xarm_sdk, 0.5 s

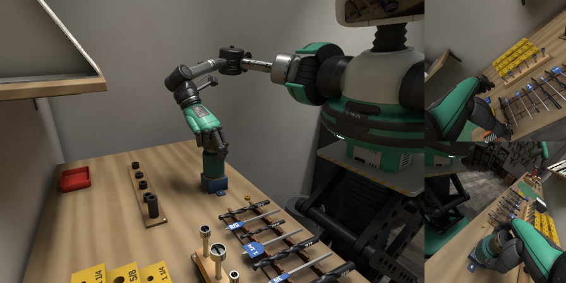R 429 -186 974, -12 -2 -99, -14 99 0, 53, tips 14 13 125, 24 80 125, 6 81 125, -10 43 56, -22 42 51. L 392 324 1103, 0 0 -100, -100 0 0, 96, tips 15 12 123, 21 -106 124, 4 -106 125, -13 -107 122, -28 -104 102. Base. Camera 699 366 1247, -41 -84 -37, -90 45 -2
right.set_servo_cartesian([428.8, -186.1, 974.4, -179.9, -7.0, -171.8])
right.set_gripper_position(469)
right.move_thumb(14.5, 12.7, 124.6)
right.move_index(24.0, 80.3, 125.4)
right.move_middle(5.8, 80.9, 125.4)
right.move_ring(-9.7, 43.2, 55.7)
right.move_little(-22.0, 42.0, 51.1)
left.set_servo_cartesian([391.7, 324.3, 1103.0, -180.0, 0.1, -90.0])
left.set_gripper_position(850)
left.move_thumb(15.0, 12.0, 123.1)
left.move_index(21.1, -105.7, 124.2)
left.move_middle(4.0, -106.2, 125.3)
left.move_ring(-12.6, -106.9, 121.5)
left.move_little(-28.2, -104.4, 102.2)
base.move(0.0, 0.0, 0.0)

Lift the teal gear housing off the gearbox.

right.set_servo_cartesian([428.6, -185.6, 986.0, -180.2, -6.8, -135.2])
right.set_gripper_position(337)
right.move_thumb(17.2, 42.4, 118.6)
right.move_index(22.3, 63.8, 122.7)
right.move_middle(5.4, 65.3, 121.8)
right.move_ring(-9.8, 43.5, 55.6)
right.move_little(-21.7, 42.0, 51.1)
left.set_servo_cartesian([391.5, 324.6, 1102.7, -180.0, 0.0, -90.0])
base.move(0.0, -0.2, 0.0)
